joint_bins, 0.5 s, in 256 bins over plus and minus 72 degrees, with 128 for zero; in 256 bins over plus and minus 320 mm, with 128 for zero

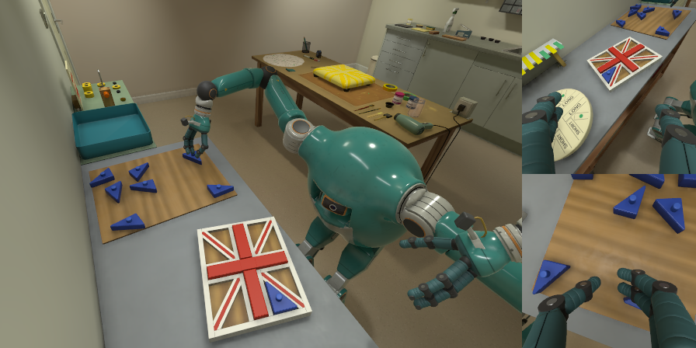R joints 109 135 -75 119 -65 67 -93, 408 -474 110, 38 12 -92, 24 -97 -3, 23, tips 0 -20 146, 12 20 147, -12 20 147. L joints 10 82 85 131 -52 94 -98, 311 308 251, 51 -53 -68, -82 -54 -20, 126, tips 0 75 145, 12 -74 147, -12 -74 147. Torso joints 327. Base. Camera 746 347 709, -50 -60 -63, -80 60 5

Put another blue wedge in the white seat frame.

115 114 130 99 121 160 112 45 128 128 128 128 128 128 128 128 128 128 128 128 128 128 128 128 255 128 128 128 128 128 128 128 128 128 128 128 128 128
